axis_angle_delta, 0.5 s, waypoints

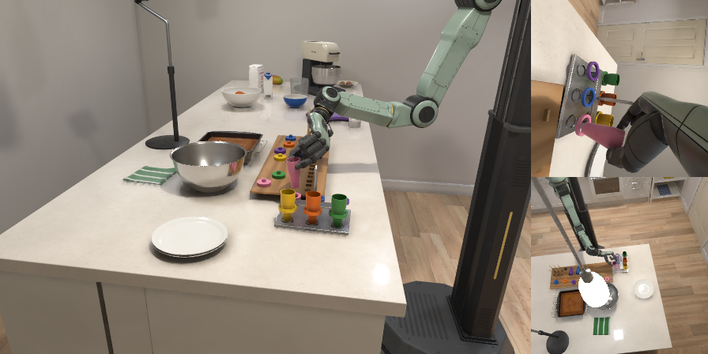R 612 379 153, 67 46 -59, -55 83 2, 21, tips 21 28 149, 21 82 150, 8 54 75, -13 52 68. Base. Camera 496 1556 588, 16 -91 -38, -98 -17 0

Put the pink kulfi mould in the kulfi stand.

position: -0.1 2.5 -0.5; rotation: 0.33 -0.89 0.32 6.9; gripper: 0.6; thumb: 0.1 1.3 -0.2; index: 0.2 -1.2 -0.3; middle: 0.0 -0.1 0.1; ring: 0.0 -0.1 0.1
base: 0.0 0.0 0.0
